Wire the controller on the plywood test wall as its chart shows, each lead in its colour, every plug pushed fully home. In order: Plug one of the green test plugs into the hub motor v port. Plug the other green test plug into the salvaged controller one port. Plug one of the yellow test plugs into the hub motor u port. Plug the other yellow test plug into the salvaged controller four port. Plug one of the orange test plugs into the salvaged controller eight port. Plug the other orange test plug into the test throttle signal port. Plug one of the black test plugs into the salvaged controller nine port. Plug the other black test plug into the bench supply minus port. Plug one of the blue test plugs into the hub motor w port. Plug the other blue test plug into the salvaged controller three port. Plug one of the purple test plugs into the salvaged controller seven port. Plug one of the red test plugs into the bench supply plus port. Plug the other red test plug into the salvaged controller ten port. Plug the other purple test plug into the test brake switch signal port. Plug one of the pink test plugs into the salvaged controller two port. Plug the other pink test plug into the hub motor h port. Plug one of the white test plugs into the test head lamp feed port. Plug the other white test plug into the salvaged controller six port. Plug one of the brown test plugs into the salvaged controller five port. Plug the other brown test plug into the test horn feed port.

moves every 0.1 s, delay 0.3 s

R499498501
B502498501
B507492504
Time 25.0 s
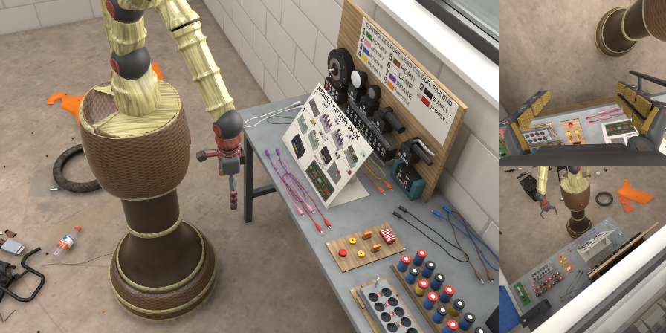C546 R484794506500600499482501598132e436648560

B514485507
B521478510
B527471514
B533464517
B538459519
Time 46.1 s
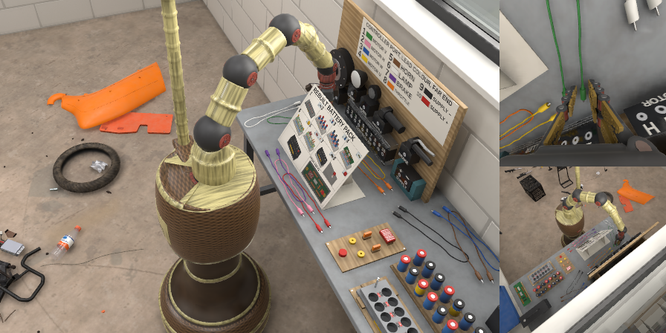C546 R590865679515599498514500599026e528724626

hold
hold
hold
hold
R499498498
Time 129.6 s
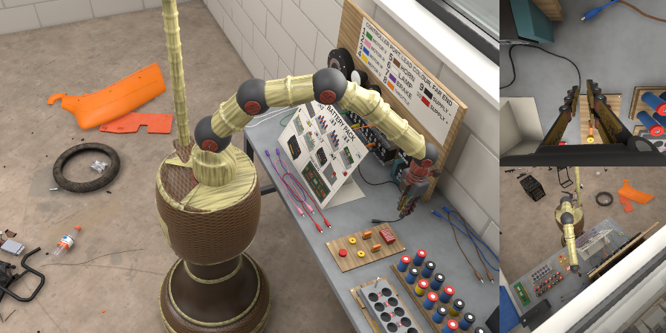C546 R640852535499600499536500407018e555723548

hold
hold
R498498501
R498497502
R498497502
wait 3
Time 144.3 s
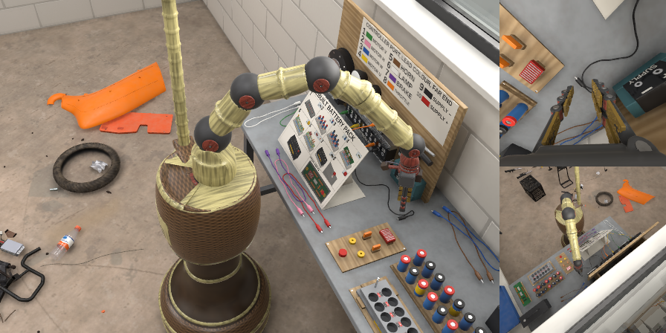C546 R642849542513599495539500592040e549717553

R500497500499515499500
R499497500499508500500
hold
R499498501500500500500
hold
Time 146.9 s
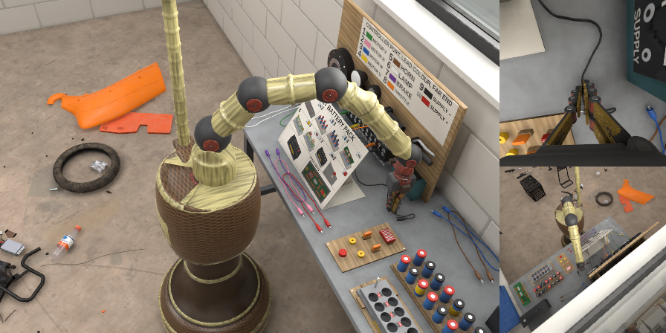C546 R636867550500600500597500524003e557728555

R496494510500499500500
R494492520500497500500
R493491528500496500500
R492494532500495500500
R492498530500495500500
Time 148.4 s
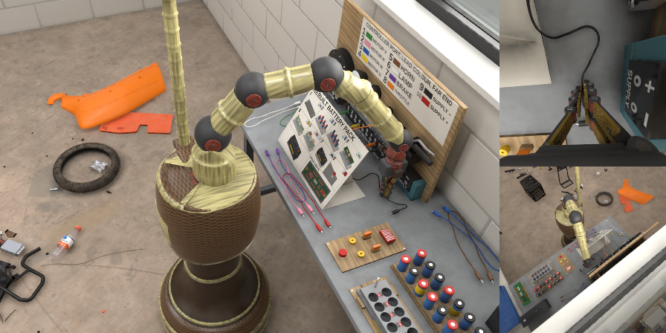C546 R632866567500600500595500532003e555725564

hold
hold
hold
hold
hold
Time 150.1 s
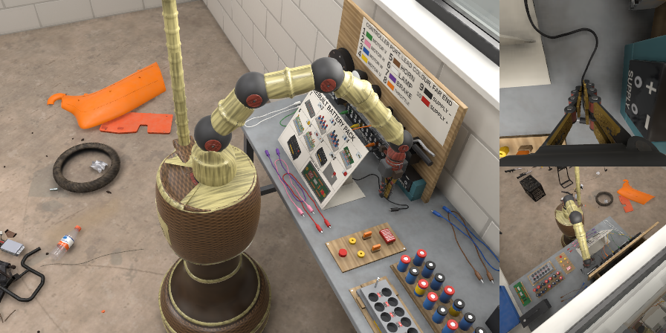C546 R632867568500600500595500532003e555726565

hold
R499498498500496499500
R500498495500491499500
R501497492500485500500
R502497489500481500500
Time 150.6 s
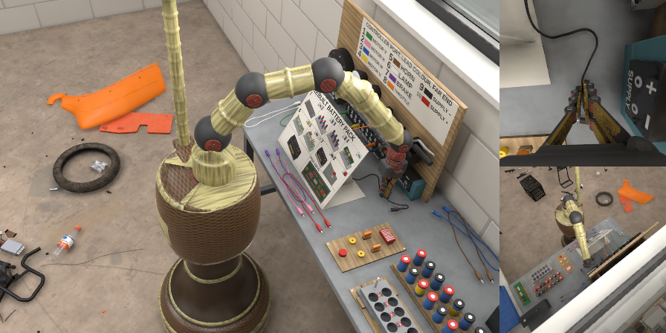C546 R632867568500600500595500533003e555726565

R503496488501479500500
R502497489501478500500
R503496489500478500500
R502497488500479500500
R502497488500479499500
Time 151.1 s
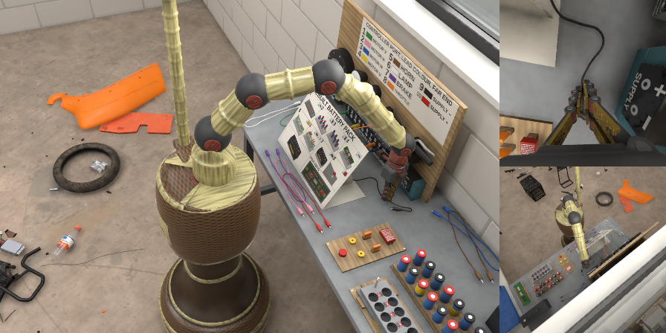C546 R633866562500600501580499560003e555726562

R501497489500479499500
R500496489500479500500
R498496488500479500500
R494497487500480500500
R489498487499481500500
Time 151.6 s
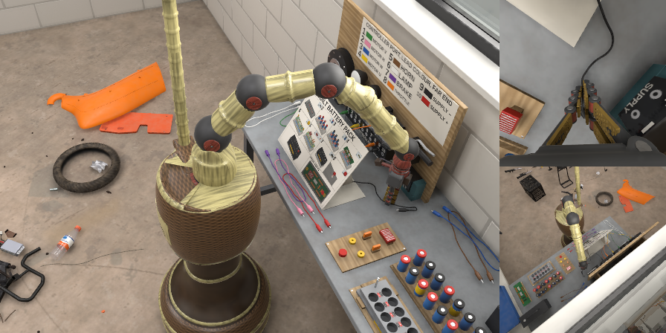C546 R635865556500600501551499586003e556726558

R482498487499484500500
R476499488500487500500
R475498490500490500500
R475499491500492500500
R478500492500494500500
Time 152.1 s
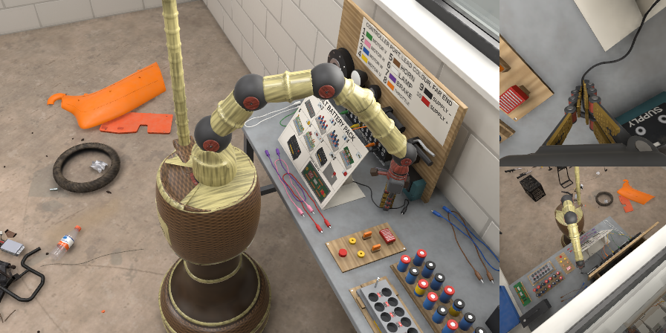C546 R629865549500600500520500598003e554724555

R483500494500496500500
R491499497500498501500
R497498500
hold
hold
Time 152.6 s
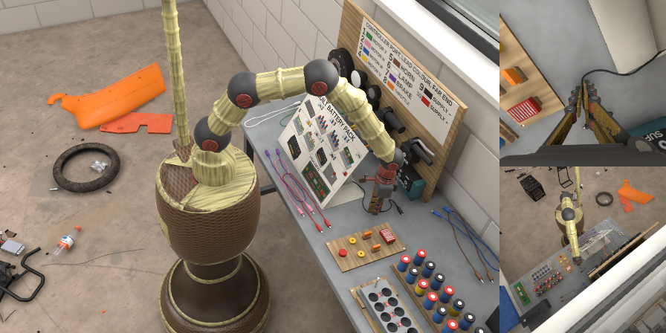C546 R619866545500600501508499600003e548719552

hold
hold
R498498500500500499517
hold
hold
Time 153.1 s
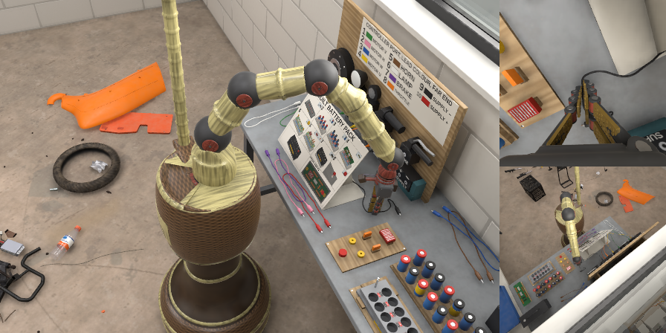C546 R619865545499600501508500600003e548719552

hold
hold
hold
hold
hold
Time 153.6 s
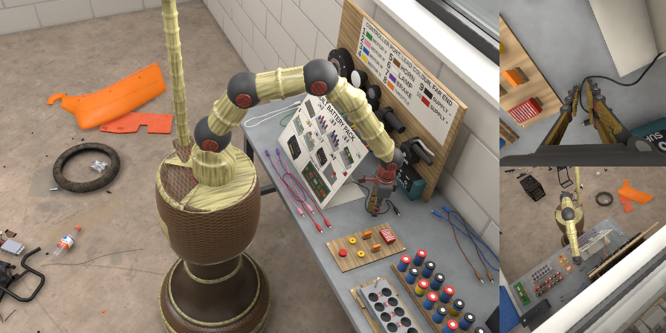C546 R619865545500600501508499600019e548719552

R499492500
R499483500
R500470501
R499461501
R499453501500503500500
R499449500500507500520
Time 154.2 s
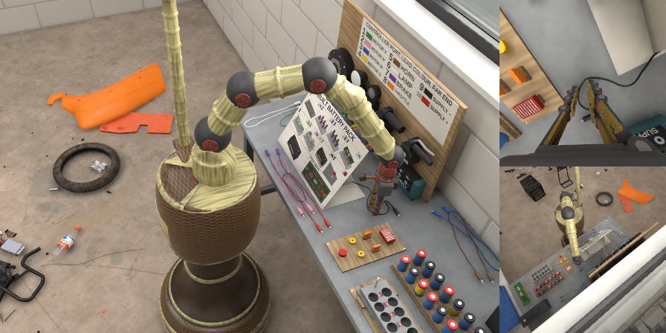C546 R619861545500600501508499600020e547717552

R500446500499512499500
R501448500499517498500
R505457500499524497500
R509471499499531497500
R511486499498534497500
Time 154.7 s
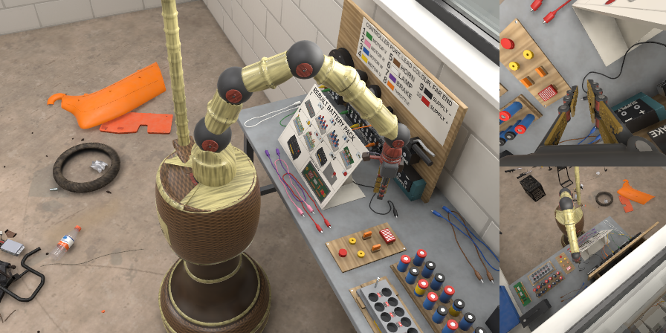C546 R619837545502600500521500598020e536704554

R514496499497535497500
R515508501496534497500
R518518502496533497500
R521529505496528497500
R522537507497522498500
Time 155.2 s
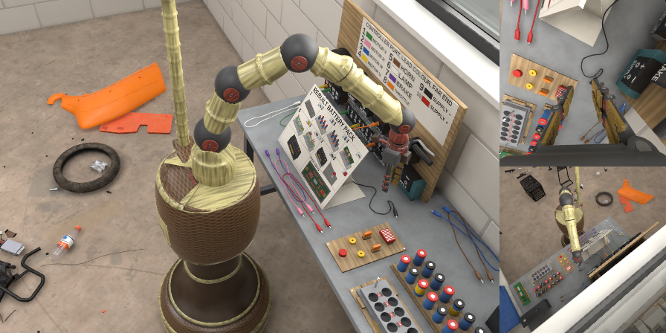C546 R625827544506600494570500571040e532700555

R520541508498515499500
R518538508498510499500
R512528506499506498500
R507517505499504498500
R502506502
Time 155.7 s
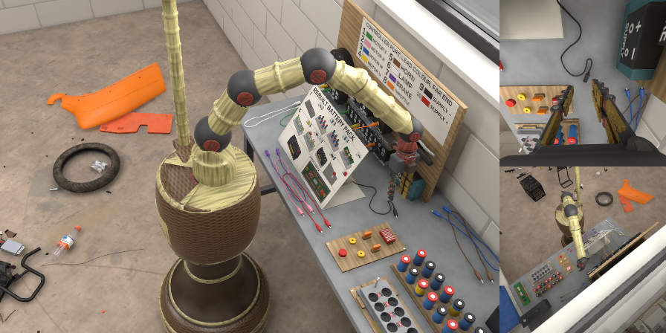C546 R637845547504599486593501537040e546713558

hold
hold
hold
R499498500500504500500
R499498500500510500500
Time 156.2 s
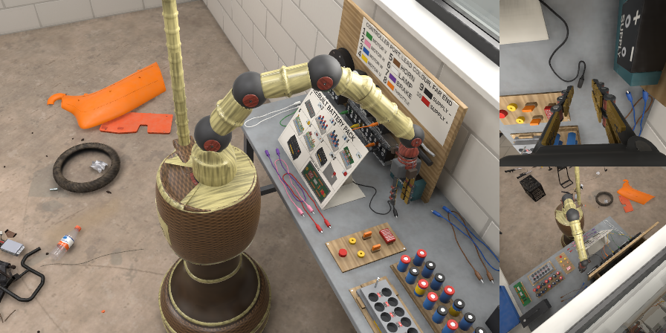C546 R640852548505599485595500532040e552720560

R498498499500517500500
R497499498500521500500
R498498498500519500500
R498498498500514500500
R498498499500507500500
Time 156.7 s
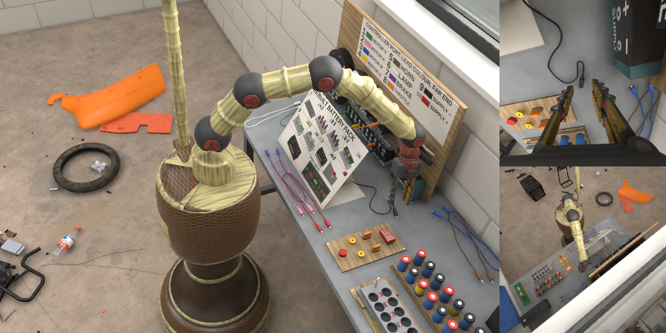C546 R639852548501599484599500511040e553722560

hold
hold
R498504498500500500480
R498511494500501500500
R498521490500502500500
R499525489500502499500
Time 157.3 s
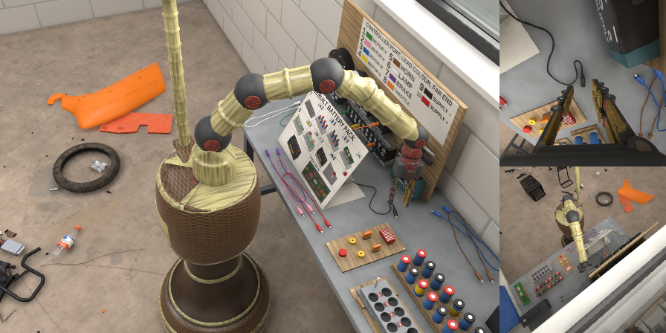C546 R639852547499599484600500498040e554722559

R498525494
R498517501
R498508509
R499501513
R499500513
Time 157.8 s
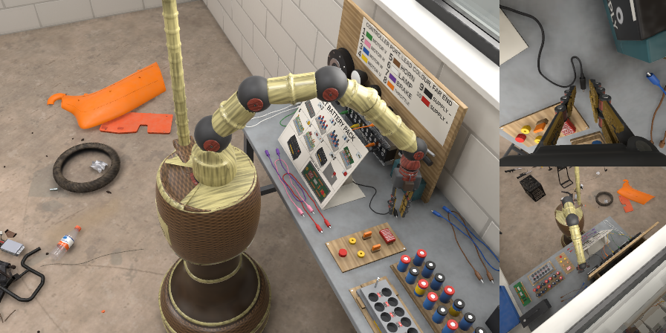C546 R639864543499599485600500495021e558730557

R499501509500501500500
R499502505
hold
hold
R498501502500499500490
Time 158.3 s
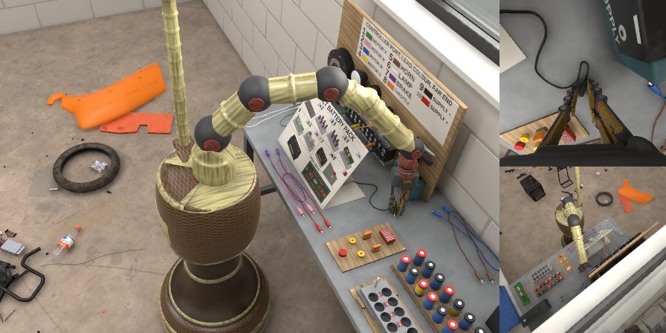C546 R639865548500599484600500495020e558730560

R498501502500499500490
R497501502500500501490
hold
hold
R498502501500500500488
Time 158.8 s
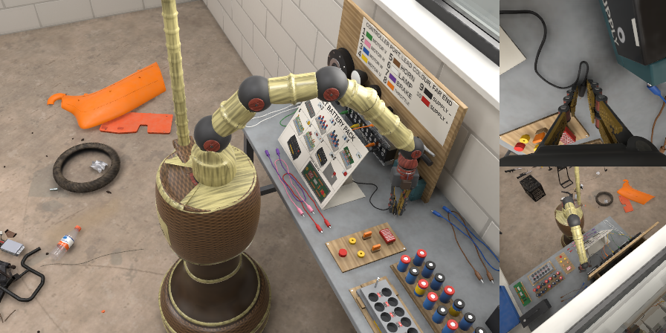C546 R639865548500599484600499495020e558730560

R497501501
hold
hold
hold
hold
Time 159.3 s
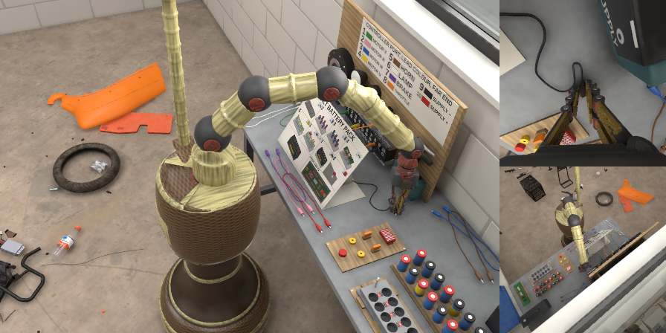C546 R640865548500599484600499494014e558730560

hold
R497499496
R497498491
R497497485
R497497482
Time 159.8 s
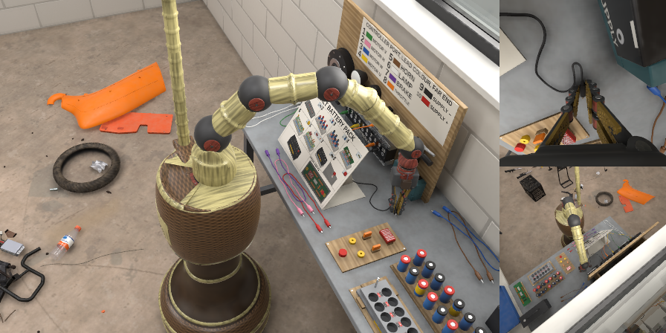C546 R640865548500599484600499494013e558730560

R498497483
R498498488500500500510
hold
R499499499
hold
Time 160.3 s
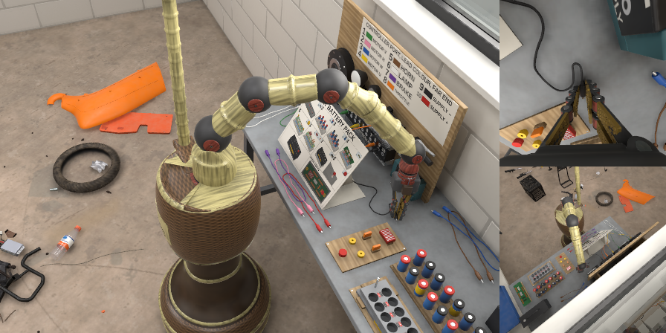C546 R639865541499599485600500494013e558730556

hold
hold
hold
R499497502
R499497505
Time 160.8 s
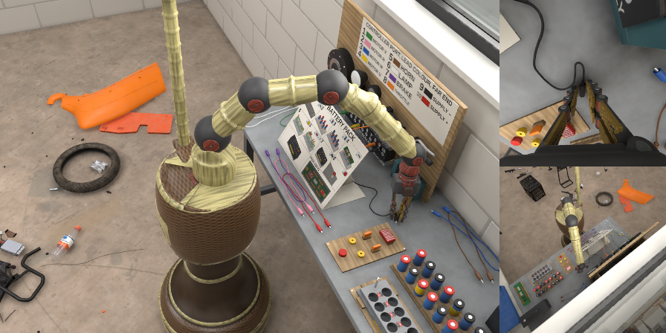C546 R639865540499599485600500495023e558730555

R499497507
R499499506
R499500504
R498502502
R498502501
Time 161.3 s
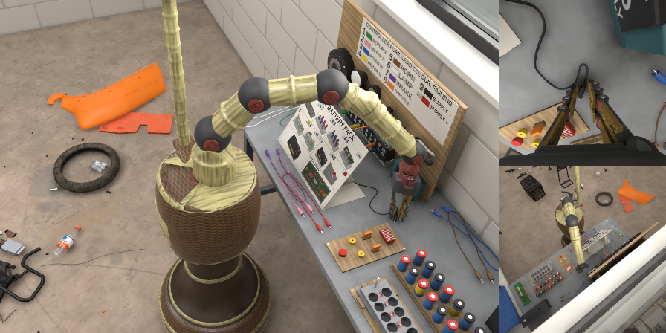C546 R639865541499599485600500494023e558730556

hold
R498502501500499501484
hold
hold
hold
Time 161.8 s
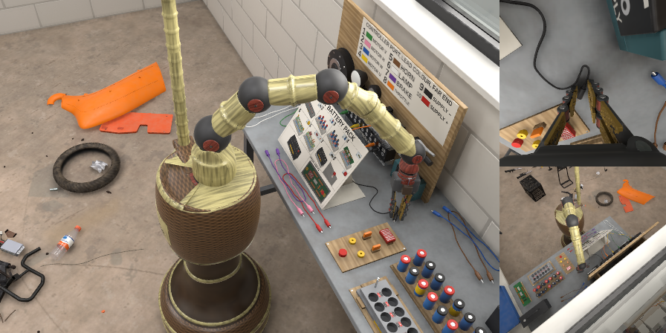C546 R639865542500599485600499494023e558730556

hold
hold
hold
hold
hold
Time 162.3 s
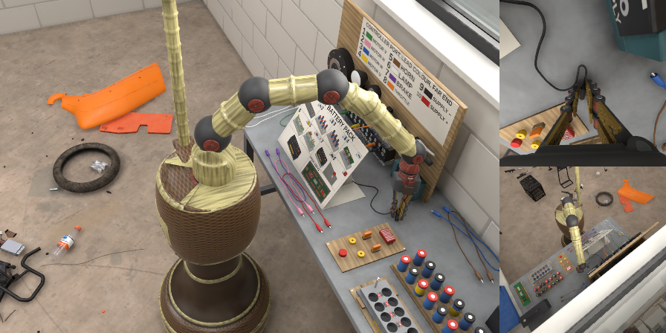C546 R639865542500599485600500495014e558730556

hold
R496494500
R497486500500498500500
R499478500500490499500
R499476502500480500500
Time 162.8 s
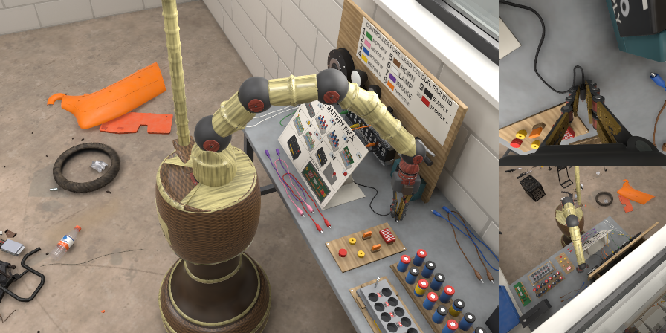C546 R639865542500599485600499495013e558730557

R503483505500471500500
R507492510500466501500
R507494516500464500500
R505490521500463499500
R500486523500463499500
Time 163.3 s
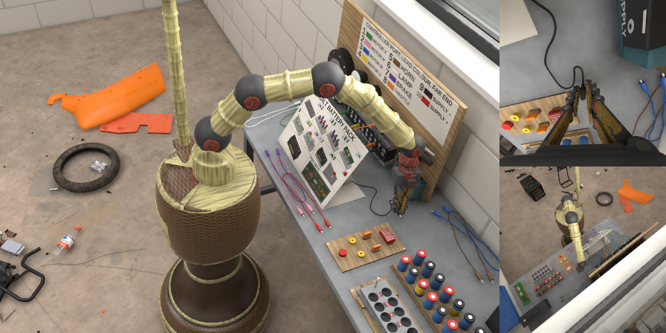C546 R640857543505599485596500527013e554724557

R496485523500464500500
R496485524501464500500
R496485524501464500500
R496485523500463500500
R496485522500463500500
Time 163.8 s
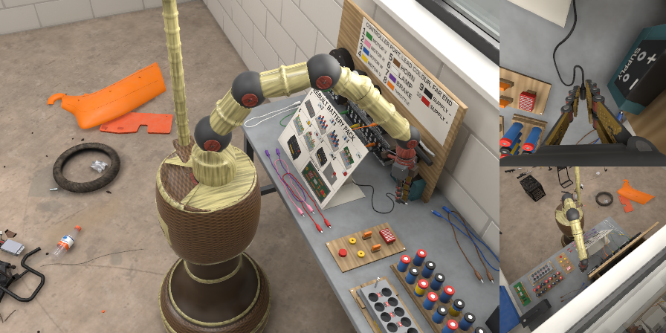C546 R641853553513599489564500577013e551719561

R496486521501464500500
R497490517501464500500
R499499511501467500500
R500510505501472500500
R500516501501482500500
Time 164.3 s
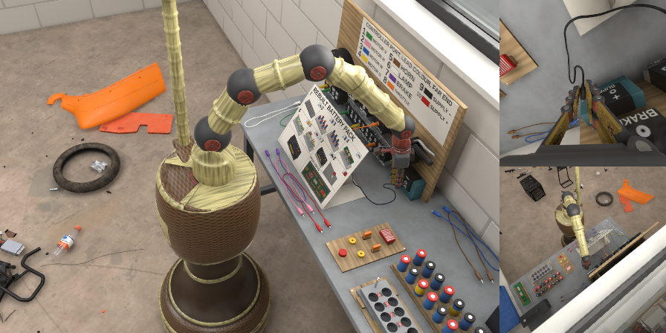C546 R640846566516599500497500600013e546713563

R500515500
R499509500500499499500
hold
hold
hold
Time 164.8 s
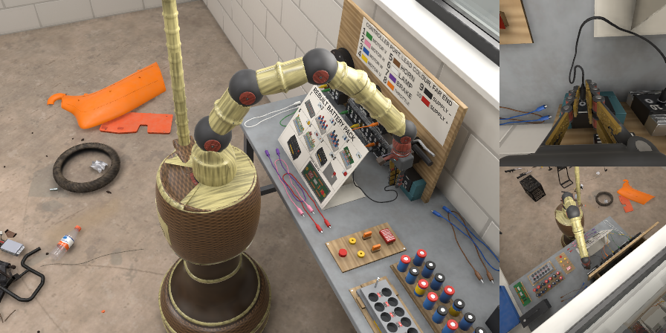C546 R640851568515599507463499593013e549717562

hold
hold
R503498501
R507498502
R508498503
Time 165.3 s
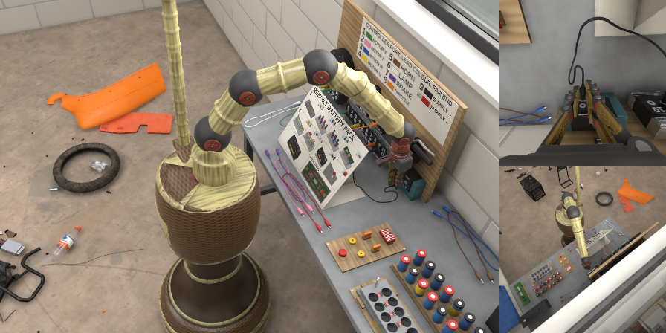C546 R640852568516599507463500593013e549717562

R507499503
R506498504
R509497504
R512496505
R513496505
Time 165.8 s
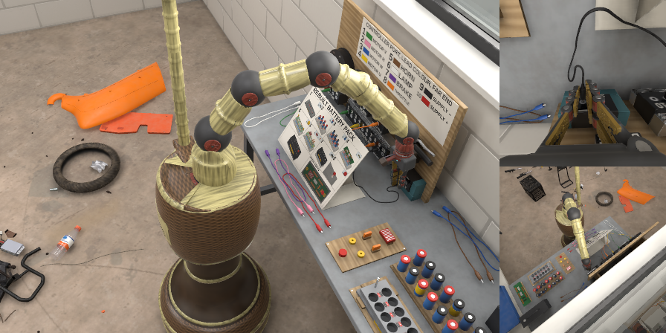C546 R644852569515599507463499593013e551719562

R512496505
hold
R504497502
R500498500
R499498500
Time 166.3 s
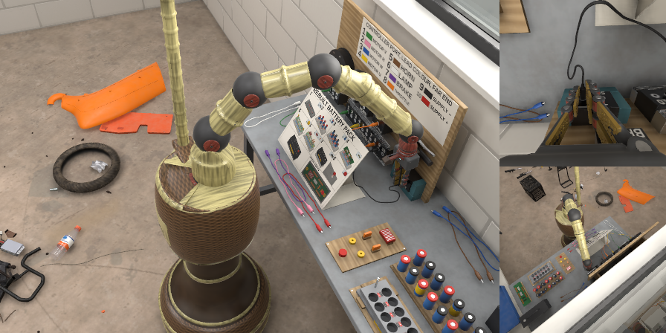C546 R646852569513599506463499593013e553721563

R499498500500500498500
hold
hold
R498497500500500500500
hold
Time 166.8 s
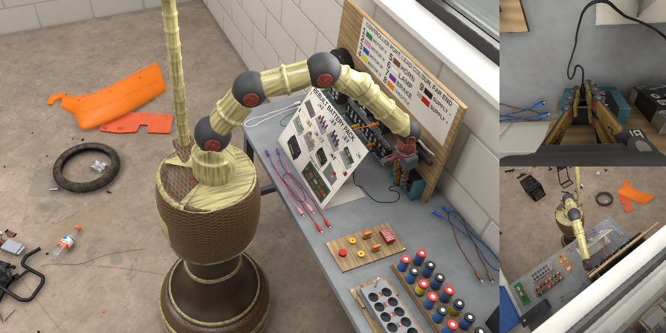C546 R646852569515599506463500593013e552720563

hold
hold
R498498500500500500510
hold
hold
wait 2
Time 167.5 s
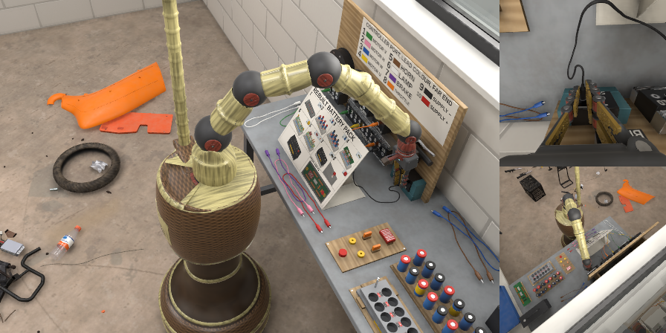C546 R646852569515599506463500593013e552720563

hold
hold
hold
hold
hold
R496492499500500499500
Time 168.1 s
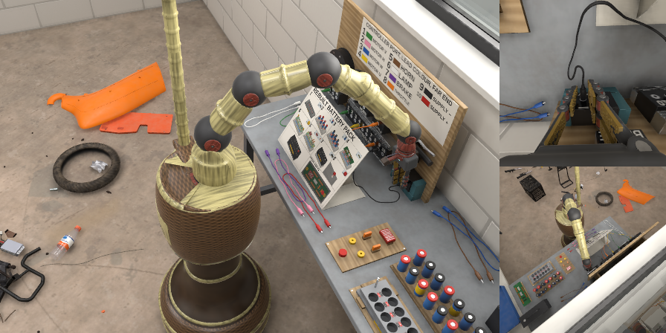C546 R646852569515599506463500593023e552720563

R494485497500499499500
R491476492500492499500
R490472486500484500500
R495478480500475500500
R501487477500469501517
R506493477500465501500
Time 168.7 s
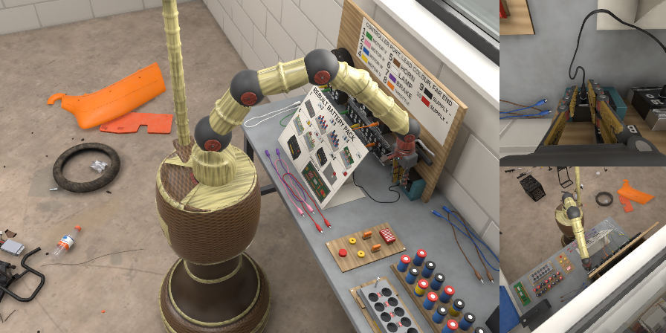C546 R644847568516599507459500591023e549716562

R507495477500465500500
R505495477501465500500
R504494477500465500500
R505494477500464499500
R506495478500464499500
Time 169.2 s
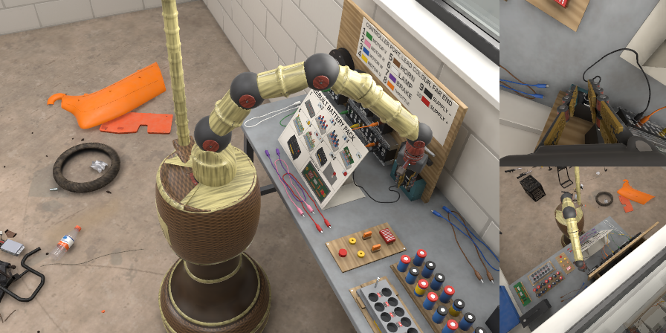C546 R644841556509599513417500556026e549716554

R506495478500465500500
R505495478500465500500
R505494479500467499500
R503495482500470499500
R502495487500478499500
